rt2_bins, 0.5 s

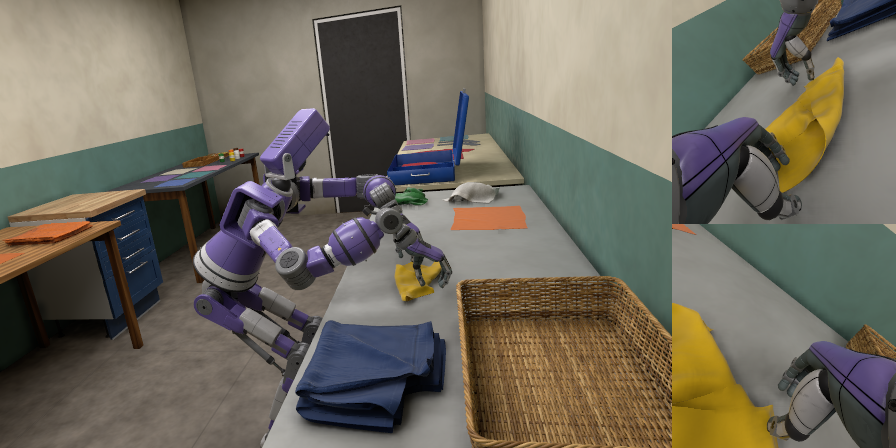R 654 -325 37, 0 0 -100, 100 9 0, 35, tips 15 22 125, 21 72 125, 4 72 125, -13 73 121. L 570 -104 31, 1 -1 -100, -79 61 -1, 41, tips 15 -19 124, 21 -75 125, 4 -75 125, -12 -75 122. Base. Camera 711 -1601 608, -23 93 -28, 97 21 -12

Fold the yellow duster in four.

0 129 129 117 128 128 128 162 128 128 128 128 128 128 128 128 128 128 128 128 128 129 121 129 129 128 146 128 128 128 128 128 128 128 128 128 128 128 128 128 128 128
